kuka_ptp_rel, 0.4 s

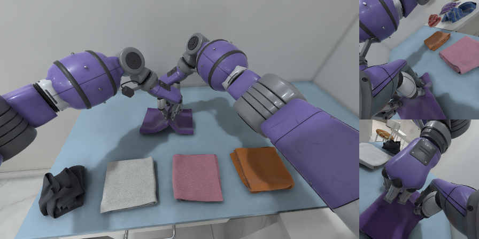R joints 103 4 -49 31 83 -82 -71, 644 -16 897, 0 0 -100, 1 100 0, 1, tips 16 37 125, 22 53 126, 4 53 126, -13 47 122. L joints 105 22 -78 72 102 -65 -48, 560 -15 898, 0 0 -100, 1 100 0, 2, tips 15 -34 125, 22 -50 126, 5 -52 126, -13 -48 122. Torso joints 396. Base. Head -6 46. Camera 178 -8 1277, 69 -7 -72, -10 -100 0

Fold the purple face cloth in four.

R: PTP_REL {A1 0.73, A2 -0.42, A3 -0.16, A4 -0.74, A5 -0.13, A6 -0.63, A7 -0.27}
R: GRIP(0.0)
L: PTP_REL {A1 0.33, A2 0.17, A3 0.17, A4 0.42, A5 0.05, A6 -0.30, A7 0.42}
L: GRIP(0.0)
